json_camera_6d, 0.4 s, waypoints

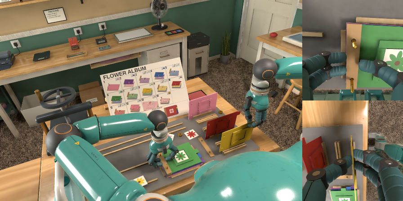R 392 85 846, 9 80 60, 34 54 -77, 0, tips 0 -6 145, 12 6 146, -12 7 147. L 51 251 877, 13 78 61, 93 -31 20, 17, tips 0 18 129, 12 -17 130, -12 -17 130. Base. Camera 1638, -10 -80 -59
{"right": {"position": [0.392, 0.085, 0.846], "rotation": [0.935, -0.272, 0.227, 0.343, 0.537, -0.771], "gripper": 0.000, "thumb": [0.000, -0.006, 0.145], "index": [0.012, 0.006, 0.146], "middle": [-0.012, 0.007, 0.147]}, "left": {"position": [0.051, 0.251, 0.877], "rotation": [-0.340, -0.545, 0.767, 0.932, -0.306, 0.195], "gripper": 0.017, "thumb": [0.000, 0.018, 0.129], "index": [0.012, -0.017, 0.130], "middle": [-0.012, -0.017, 0.130]}, "base": [0.000, 0.000, 0.000]}

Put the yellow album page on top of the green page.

{"right": {"position": [0.379, 0.019, 0.797], "rotation": [0.942, -0.251, 0.220, 0.324, 0.527, -0.786], "gripper": 0.000, "thumb": [0.000, 0.016, 0.132], "index": [0.012, -0.011, 0.137], "middle": [-0.012, -0.012, 0.137]}, "left": {"position": [0.050, 0.242, 0.871], "rotation": [-0.340, -0.545, 0.767, 0.932, -0.307, 0.195], "gripper": 0.069, "thumb": [0.000, 0.046, 0.142], "index": [0.012, -0.048, 0.146], "middle": [-0.012, -0.048, 0.146]}, "base": [0.000, 0.000, 0.000]}
